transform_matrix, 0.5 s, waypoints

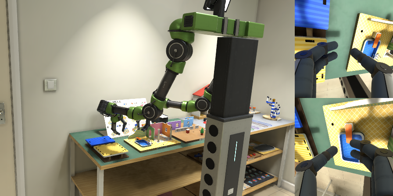R 514 160 116, 0 34 -94, -1 -94 -34, 24, tips 0 -21 146, 12 20 146, -12 20 147. L 517 330 118, 7 -31 -95, 6 -95 32, 24, tips 0 21 145, 12 -20 146, -12 -19 146. Base. Camera -938 1119 680, 81 -56 -19, -56 -83 5
right matrix: 1.000 -0.007 -0.003 0.514 -0.006 -0.941 0.340 0.160 -0.005 -0.340 -0.941 0.116; gripper: 0.024; thumb: 0.000 -0.021 0.146; index: 0.012 0.020 0.146; middle: -0.012 0.020 0.147
left matrix: 0.996 0.056 0.072 0.517 0.076 -0.947 -0.311 0.330 0.051 0.315 -0.948 0.118; gripper: 0.024; thumb: 0.000 0.021 0.145; index: 0.012 -0.020 0.146; middle: -0.012 -0.019 0.146
base: 0.000 0.000 0.000

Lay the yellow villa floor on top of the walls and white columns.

right matrix: 1.000 -0.008 -0.004 0.513 -0.006 -0.940 0.342 0.159 -0.006 -0.342 -0.940 0.116
left matrix: 0.996 0.056 0.072 0.516 0.075 -0.948 -0.309 0.329 0.051 0.313 -0.948 0.118; thumb: 0.000 0.022 0.145; middle: -0.012 -0.020 0.146
base: -0.028 0.066 0.000
